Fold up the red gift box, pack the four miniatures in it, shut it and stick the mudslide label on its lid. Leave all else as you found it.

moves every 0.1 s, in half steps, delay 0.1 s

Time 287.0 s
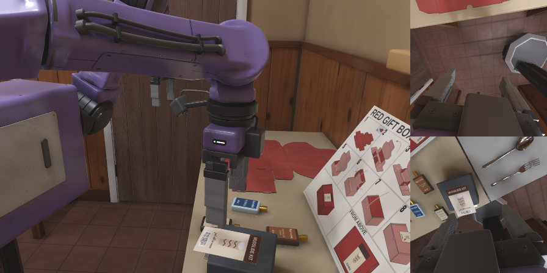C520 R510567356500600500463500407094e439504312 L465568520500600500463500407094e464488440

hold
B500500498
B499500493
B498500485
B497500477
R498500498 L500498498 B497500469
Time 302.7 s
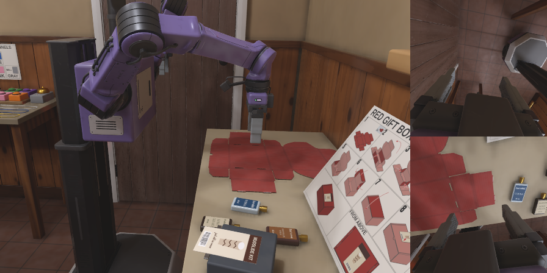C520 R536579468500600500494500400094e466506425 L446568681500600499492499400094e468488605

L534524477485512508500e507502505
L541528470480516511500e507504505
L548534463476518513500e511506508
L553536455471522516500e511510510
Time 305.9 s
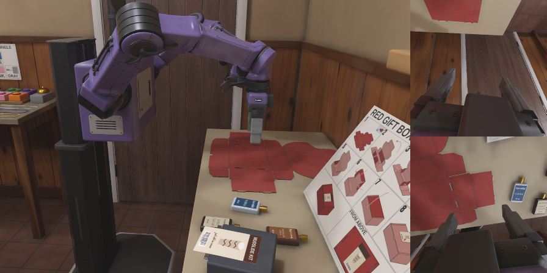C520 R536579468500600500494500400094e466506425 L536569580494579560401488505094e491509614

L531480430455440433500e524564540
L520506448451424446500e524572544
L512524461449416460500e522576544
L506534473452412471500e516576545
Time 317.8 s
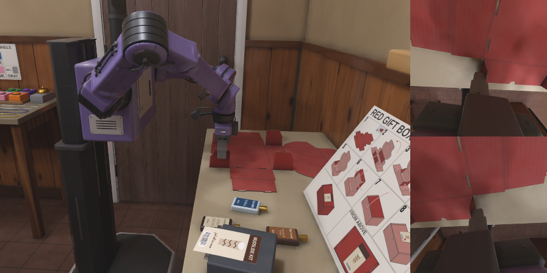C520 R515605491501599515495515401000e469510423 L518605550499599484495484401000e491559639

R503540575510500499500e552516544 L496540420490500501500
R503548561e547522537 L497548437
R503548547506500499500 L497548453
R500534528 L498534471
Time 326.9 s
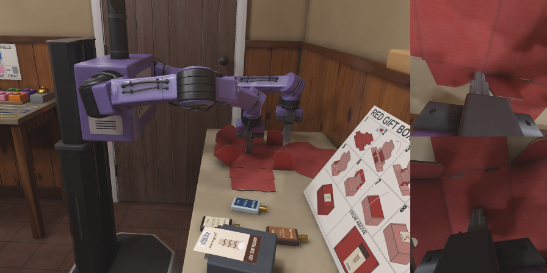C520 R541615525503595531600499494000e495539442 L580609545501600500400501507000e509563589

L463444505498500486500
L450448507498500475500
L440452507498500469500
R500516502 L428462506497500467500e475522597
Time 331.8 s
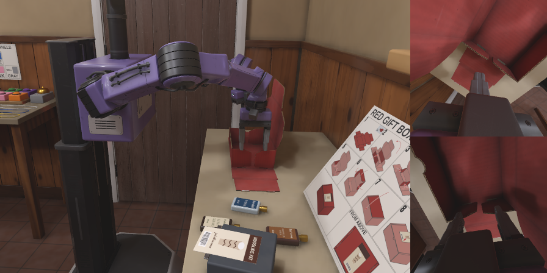C520 R540599493500600500600500496066e486525432 L542596560510599502414510451000e496558632

L504536610491386517500e446492567
L513544617495386509500e442496564
L519552616497390504500e441502560
L520560608500398502500e444506552
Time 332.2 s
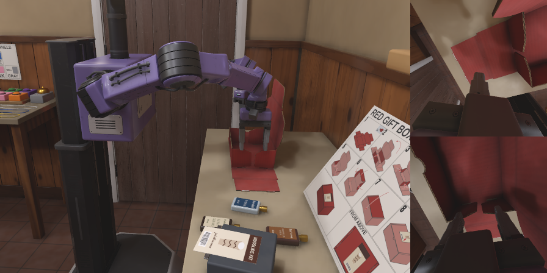C520 R540599493500600500600500496066e486525432 L541601577501600500458500409000e487557643

L515572575500428502500e461516533
L510578542502458500500e475522519
L504562515
L503536505
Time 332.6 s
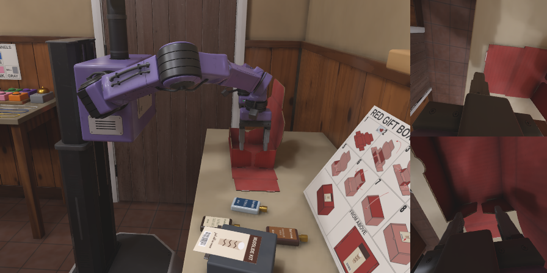C520 R540599493500600500600500496066e486525432 L543610588500600499495499400000e483559646

hold
L502504500500500500500
L502502498
L502502498
L505508497
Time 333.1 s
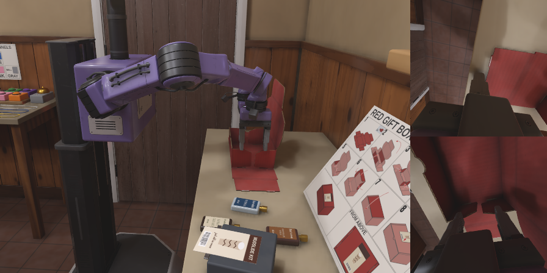C520 R540599493500600500600500496066e486525432 L543615589500600500497500400000e482561647

L507520493
L506524487
L505518482
L503504482500502500500
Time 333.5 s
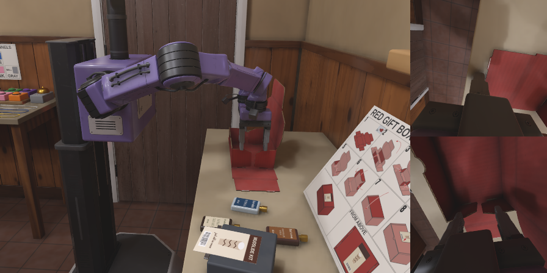C520 R540599493500600500600499496066e486525432 L544617588500600500497500400000e483561646

L502492484
L504480486
L503468490
L502460484
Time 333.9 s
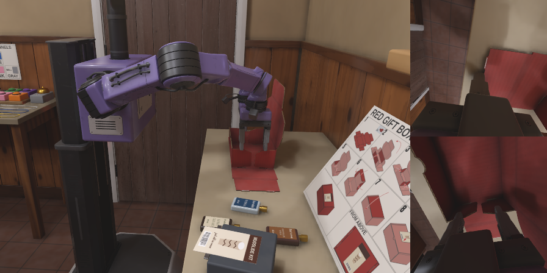C520 R541599493500600499600499496066e486525432 L544615587500600501497501400000e484561645

L501454478e509488493
L502452472
L501452464
L501456456
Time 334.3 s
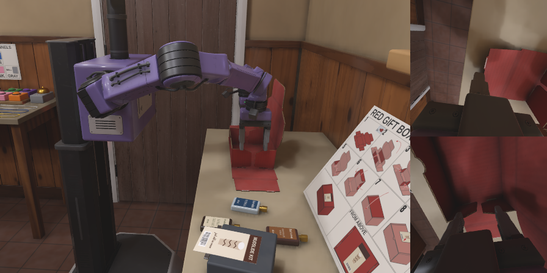C520 R541599493501600499600499496066e486525432 L544607584500600501497501400000e486558644

L501464452
L502474448
L502488446
L501498454
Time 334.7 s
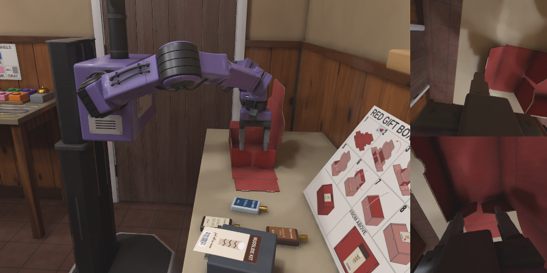C520 R541599493501600500600499496066e486525432 L544602578501600501497501400000e489555641

hold
L503506482
Le503508496
R500516498 L502502498
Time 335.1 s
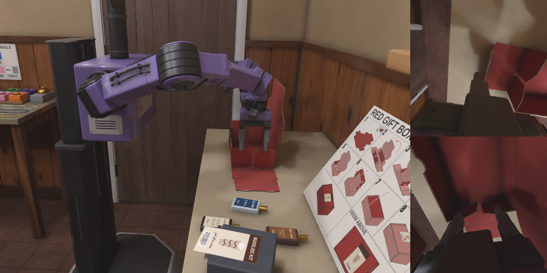C520 R540599493500600500600500496066e486525432 L543602573501600500497500400000e492555638

hold
hold
L502502498
L502506500496500501540
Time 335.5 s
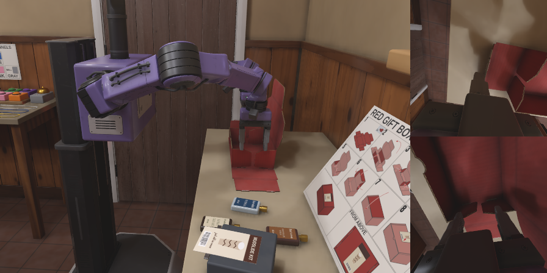C520 R540599493500600500600500496066e486525432 L543602573501600500497500400000e491556639

L502522514482500501540
L504540529465500503534
L504554525453500501500
L505556509445500502500
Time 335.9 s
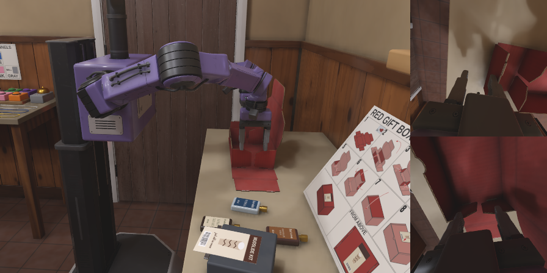C520 R540599493500600500600500496066e486525432 L543605576499599489497489401043e488558642

L502536484437500501500e444538538
L502510470431500502500e449530533
R500516498 L501494454427500503500e456532524
L502476446425500503500
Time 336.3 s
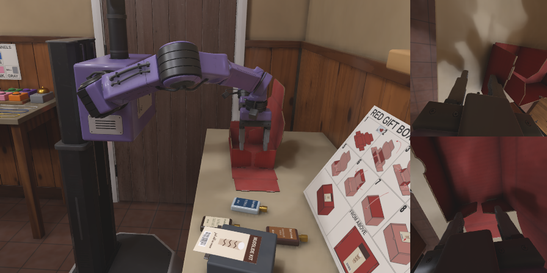C520 R540599493500600500600500496066e487525432 L543610574498590456497456410043e479563649

L501470437425500503500
L502470432427498501500
L502474430445498502500
L502478434465498501500
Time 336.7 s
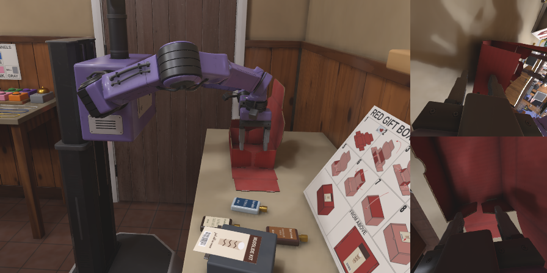C520 R540599493500600500600500496066e486525432 L543605564498563422498422437043e474568651

R500516498 L501476437488500500500
L501476441502500500500e523508483
L502478448511494496500
L505480452516488490500
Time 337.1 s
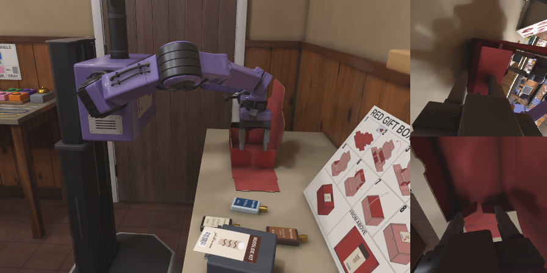C520 R540599493500600500600500496066e486525432 L543601555498560420498420440044e477570648

L508490457519478483500
L510496459520472477500
L510506463525468469500
L509516467529468466500
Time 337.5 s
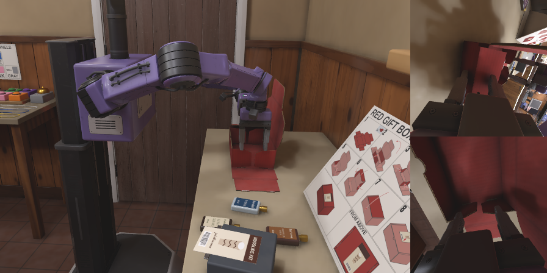C520 R540599493500600500600500496066e486525432 L544599549512566426498426433044e478568648

L510524475540468461500e520494487
L511530483551470459500e532502476
L512532490561474458500e551506455
L513530494564478461500e561506444
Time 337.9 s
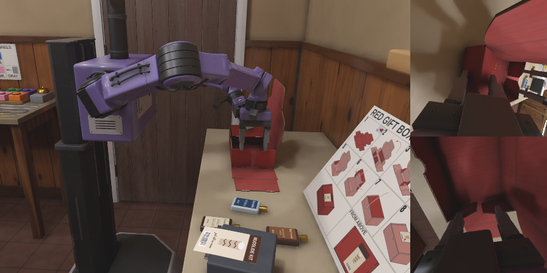C520 R540599493500600500600500496066e486525432 L545603545538575446497443418044e480567647

L512520498551484471500
hold
L508508503
hold
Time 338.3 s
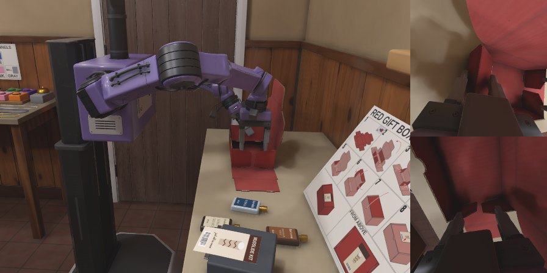C520 R540599493500600500600500496066e486525432 L545605544553579470497466406044e488567640

hold
hold
L507516505519498495495
L509524505536498489500
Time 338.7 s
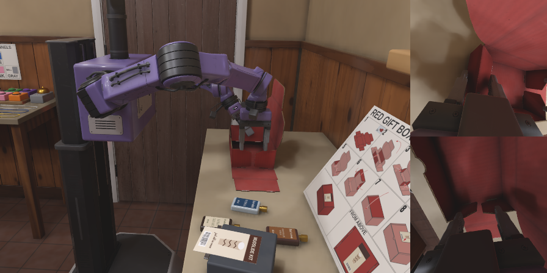C520 R540599493500600500600500496066e486525432 L545605544554579471497468405040e488567639

L509534507548498489495
L507536507548498491500e540508447
L505534507541500496495
L503530509531500498500
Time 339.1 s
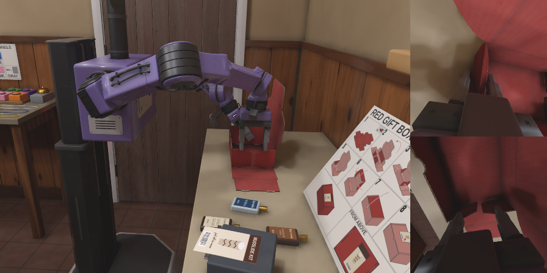C520 R540599493500600500600500496066e486525432 L546610545559580489496489401031e493567634

L502524510520500501495
hold
L503518509504498501495
hold
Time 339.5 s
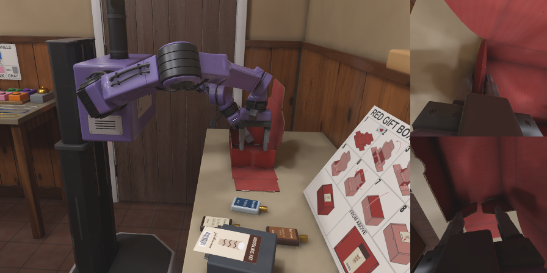C520 R541599493500600500600500495066e487525432 L546611546558581497496499400022e496568629

L503516507500500498495
hold
L503516505500502498495
hold
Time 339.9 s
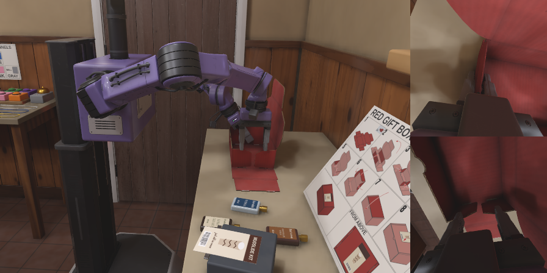C520 R540599493500600500600500495066e486525432 L546611546558581498497500400017e496568629

L503516505500502498495
L504514503
L504514503500502498495
hold
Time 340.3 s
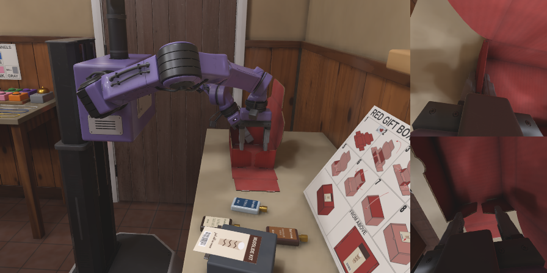C520 R540599493500600500600500495066e487525432 L546611547558581498497500400015e496567630

L504514501500502498490
hold
L504514501500502498493
L504514499500502498493
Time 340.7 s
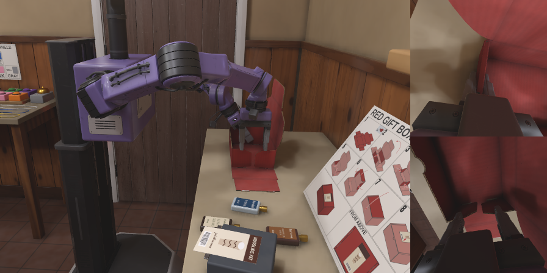C520 R540599493500600500600500495066e487525432 L546611547558581498497500400013e496567630

L504514499500500498494
hold
hold
hold
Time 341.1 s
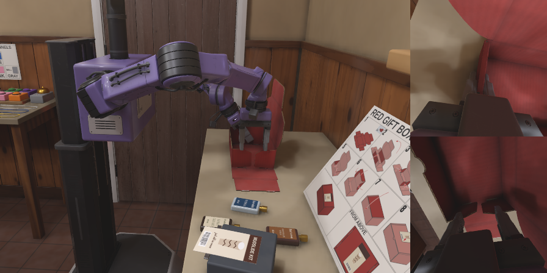C520 R540599493500600500600500495066e487525432 L546611547558581498497500400012e496567630

hold
hold
L502516498498502498508
L502526498
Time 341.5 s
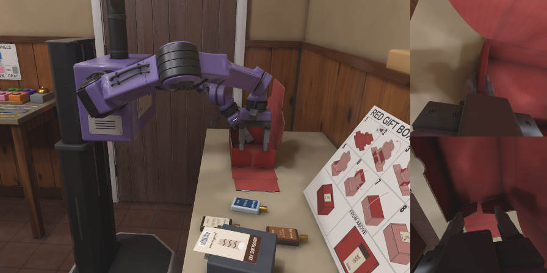C520 R540599493500600500600500495066e487525432 L546611547558581499497500400012e496567629

L502536498
L502538498500500500508
hold
L504534499500502498508
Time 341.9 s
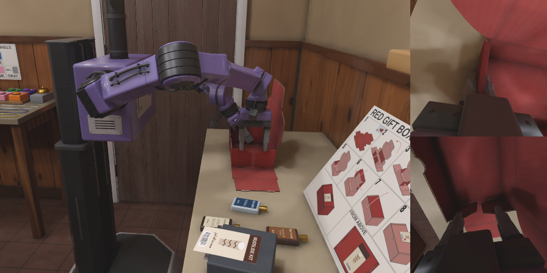C520 R540599493500600500600500495066e487525432 L546612547557582499498500400014e496567629

hold
hold
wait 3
R501476494500506500500 L504522499499502494490
R500442486500514500500 L506518499
